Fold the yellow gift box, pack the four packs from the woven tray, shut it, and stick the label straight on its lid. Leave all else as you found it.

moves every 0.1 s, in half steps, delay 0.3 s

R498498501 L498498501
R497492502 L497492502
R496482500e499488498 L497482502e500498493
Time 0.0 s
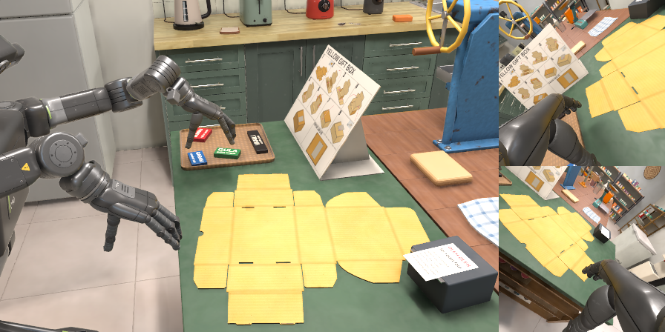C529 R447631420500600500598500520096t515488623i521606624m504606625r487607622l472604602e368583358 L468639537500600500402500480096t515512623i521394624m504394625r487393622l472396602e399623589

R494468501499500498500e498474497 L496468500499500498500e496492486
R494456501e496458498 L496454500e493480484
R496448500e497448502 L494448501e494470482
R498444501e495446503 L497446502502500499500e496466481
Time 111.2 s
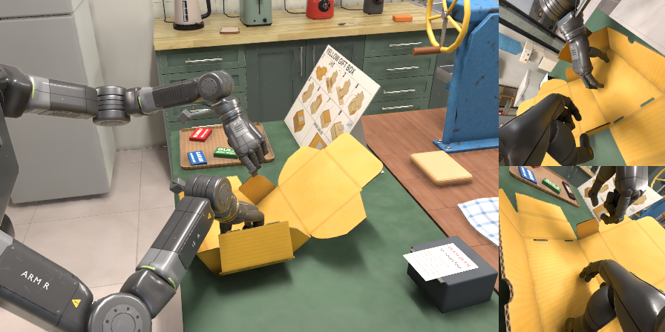C529 R489667464501600501556499583075t515502624i523592625m506592625r490540566l479539560e445634372 L496644505525595521460490591014t518474606i518433608m506457574r490460566l478461560e405612537

Rm499504502 L502522499t500498500i501506500
R499518491t500498500 L500514496i501506500
Lt500498500i500506500
Rt500500501 L500502496t500497500i500501499
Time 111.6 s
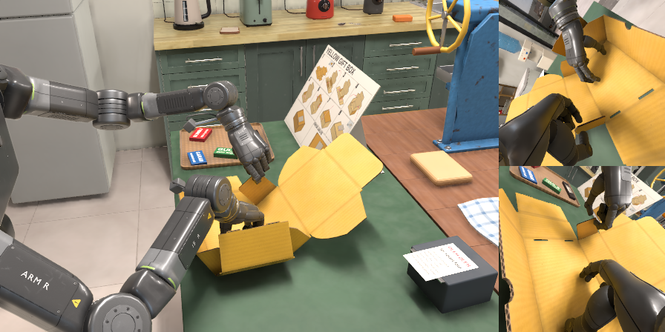C529 R489667464501600501556499583077t515500624i523592625m506592625r490540566l479539560e445634372 L498651507524595521460490591007t518469606i518438608m506457574r490460566l478461560e406614536

L501500495t500496500
Rt500501500 L501498495t500496500
L500498493t500497500i500499500
Rm499504501 L488500488500498500500t500497500
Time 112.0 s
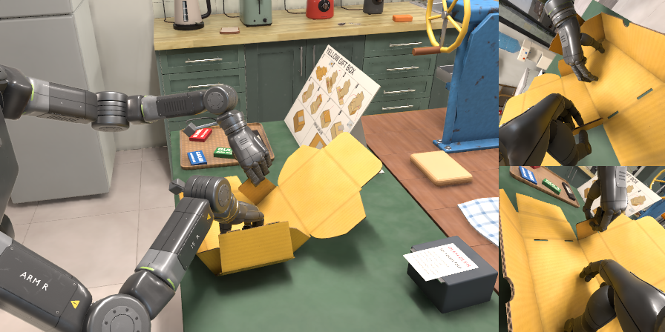C529 R489666464502600501556498583078t515499625i523592625m506592626r490540566l479539560e445634372 L498653506524595521460490591001t518467606i519444608m506457574r490460566l478461560e405615535

Rt500502500 L474504480500494500500t500498498i500503499r500500499
Rm498504500 L465510481500494500500t501490493i502511494m500500497r500500497l501499498
Rt500503500 L462514483497494499500t503482487i504517488m500500497l501500497
L468516482495486499500t504478484i504517487m500500497r500500497l501500497
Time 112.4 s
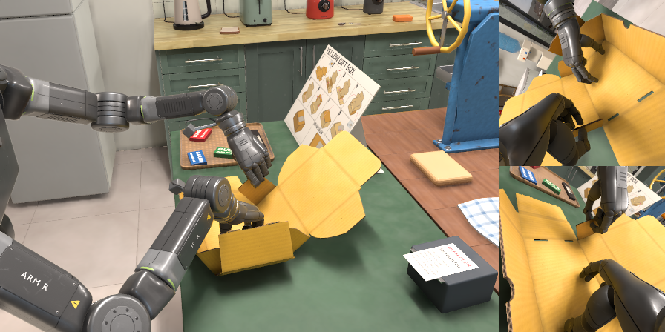C529 R489666464502600501556498583078t515499624i523592625m506592626r490540566l479539560e445634372 L497653505525595521460490591000t517463607i519442608m506457574r490460566l478461560e405616536

Rt500503500 L475516478492474498500t503481487i503515490m500500497r500500497l501500497
Rt500504500m499502501 L483518475490468499500t504479486i504517489m500500497r500500497
Rt500505500m500500501 L491520473490466499500t504478484i504518487m500500497r500500497l500500498
L497520476492472498500m500500497r500500497l500500498
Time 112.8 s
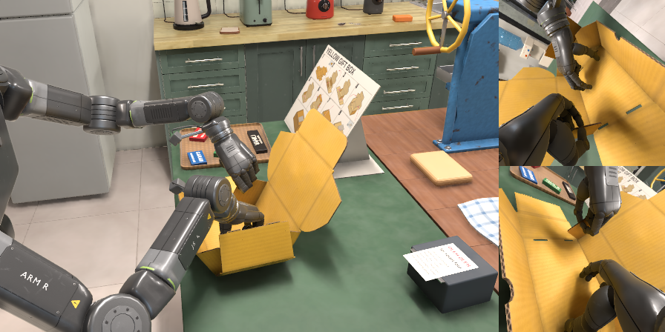C529 R488667463501600501556499583079t515499624i523592625m506594625r490540566l479539560e445634372 L489655501524595521453492588000t517462605i519447605m506456570r490460563l479461557e398619538

Rt500505501m500498501 L500522481493478500500t504477483i505520486m500500497l500500498
Rt500506501 L501522490496486500500m500500497r500499498l500499498
Rm500496502 L503526498
L504520502
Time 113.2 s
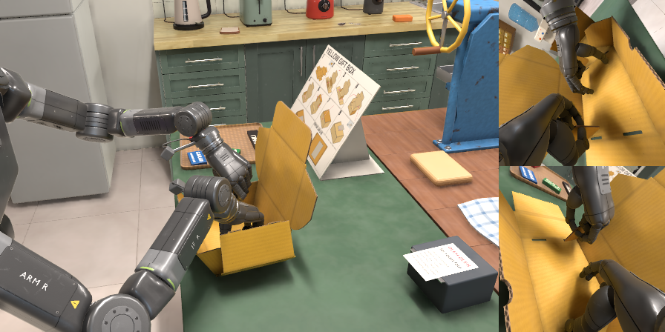C529 R488667463501600501556499583080t515499624i524592625m506596625r490540566l479539560e445634372 L487659496522596520435499576000t517461606i519447606m507456566r490460560l479461554e394624537

Rm501494501 Lm500499499r499499499l500499499
hold
Rm501493500 L501510502
Lr500499499l500499499
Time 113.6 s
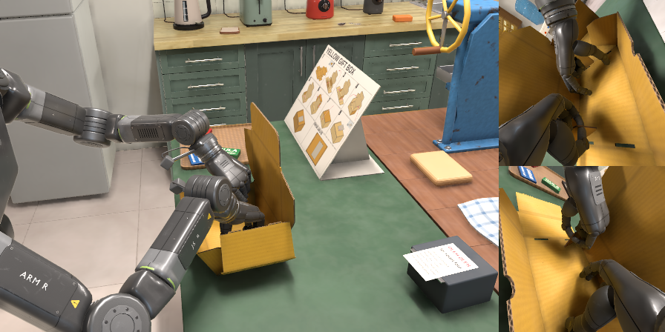C529 R489666463501600501557499582077t515502624i524592625m505596626r490540566l479539560e445634372 L487662494521596519431501572000t517461606i519447606m507456563r490459558l479460552e393626536

hold
Rt500502500m500496501
hold
hold
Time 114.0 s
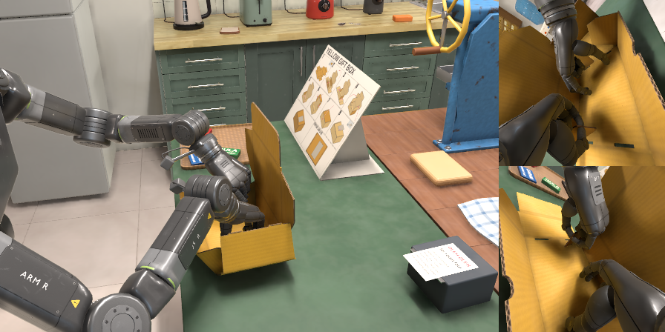C529 R489666463501600500557499582075t515503624i524592625m506593625r490540566l479539560e445633372 L487662494521596519431501572000t516461606i519447607m507455562r490459557l478459551e392626536

Rt500501501
Rm500498501
Rm500499501
hold
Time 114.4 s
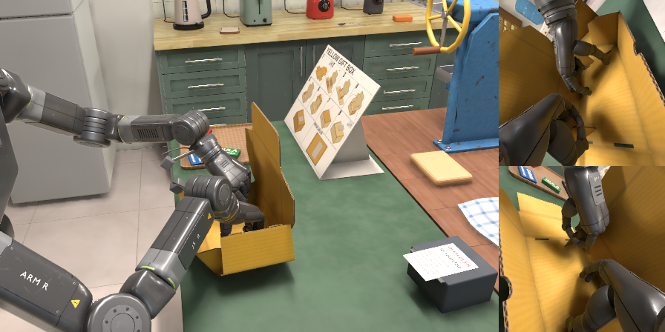C529 R489667463501600500557499582074t515502624i524592625m506591625r490540566l479539560e445633372 L487662494521596519430501572000t516461606i519447607m507455562r490458556l478458551e392626536

Rt500501500m500500501
Rm500501501
hold
Rm500502501
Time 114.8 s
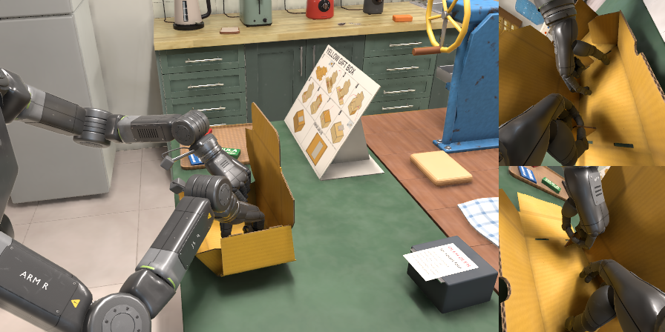C529 R489666463501600500557499582074t515502625i524592625m506590625r490540566l479539560e445633372 L487662494521596519431501572000t516461606i519447607m507455562r490458556l478458551e392626536

R499514494t500501500m500502501 Lt505478484i505520484r500499499
R497476495503500498500m500503501 L501512502
R497430495508500493500t500501499 L501516502
R499390498511500487500t500500499m500501500 L501520502
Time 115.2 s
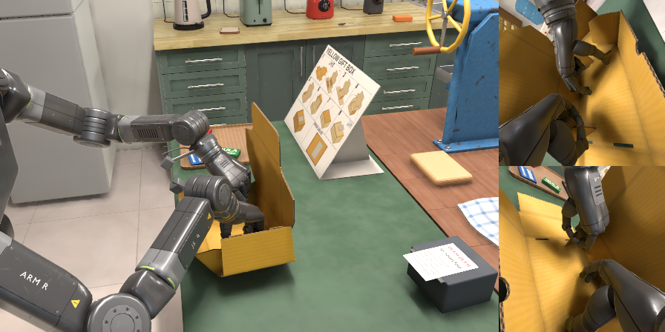C529 R489666463501600500557499582075t515502625i524592625m506590625r490540566l479539560e445633372 L487662494521596519431501572000t516461606i519447607m507455562r490458556l478458551e392626536

R499382498511500487500t500499500m500500499 L499522503
R498390489509500488500
R499400475510500489500
R498414450512500488500
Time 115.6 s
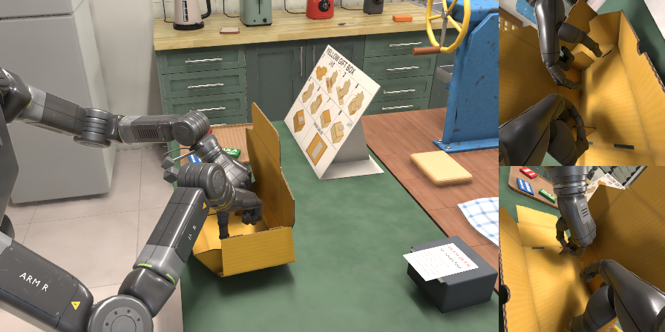C529 R488654463507600505556492582075t515503624i524592625m506593626r490540566l479539560e447632370 L487662494521596519430502572000t516461606i519447606m507454562r490457556l478458551e392627536

R499428428511498487500
R502448413509498488500
R505466406509500488500
R513494404512500488500
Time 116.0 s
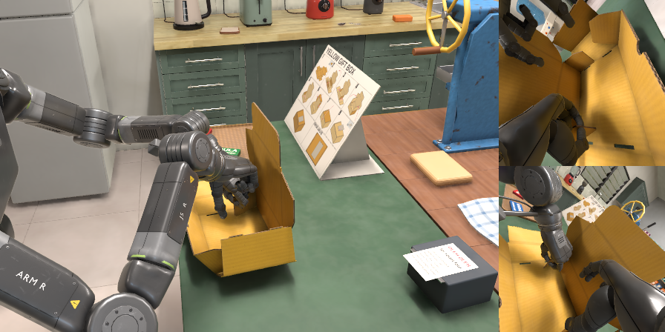C529 R488632458516598513555480581076t515502625i524592625m506593625r490540566l479539560e450627365 L487662494522596518430502572000t516461605i519447606m507454562r490457556l478458551e392627536

R520518409512498488500e444500389
R527540412511500487500e433498391
R529552415511500487500e427496401
R521564434517500485500
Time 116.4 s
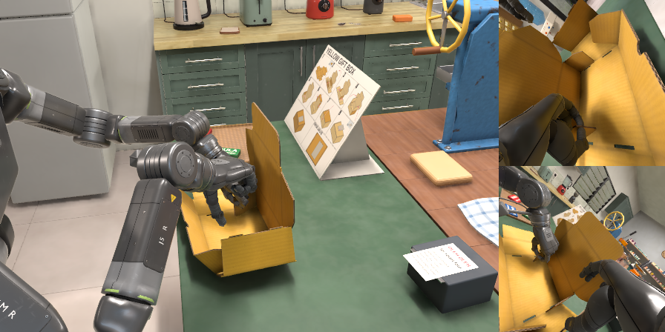C529 R489625438525595521552469579076t515502625i524592625m506593625r490540566l479539560e445627345 L487662494522596519430502572000t516461605i519447606m507454562r490457556l478458551e392627536

R513566455521502481500
R502568476523502480500
R496564493523502480500
R490542522517502485500
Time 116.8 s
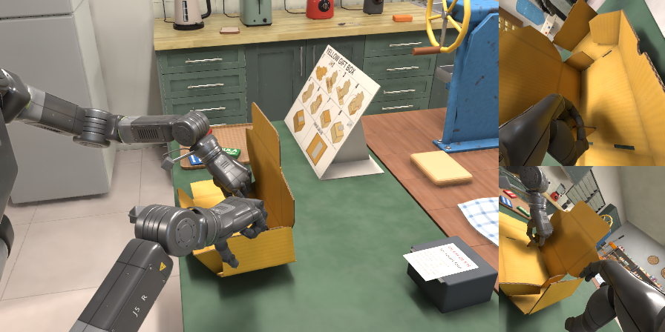C529 R494635421535589530548456576076t515502625i524592625m506593625r490540566l479539560e429626324 L487662494522596519430502572000t516461605i519447606m507454562r490457556l478458551e392627536

R486520550
R483506566
R482504567
R483500566
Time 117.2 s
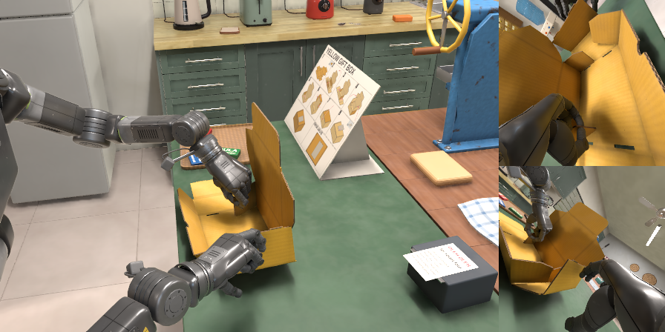C529 R493647420547578542542439567076t515502625i524592625m506593625r490540566l479539560e415633322 L487662494522596519430502572000t516461605i519447606m507454562r490457556l478458551e392627536

R485498560
R486496555 L500516504
R487494549i501500500 L500506504
R492494537 L500498504
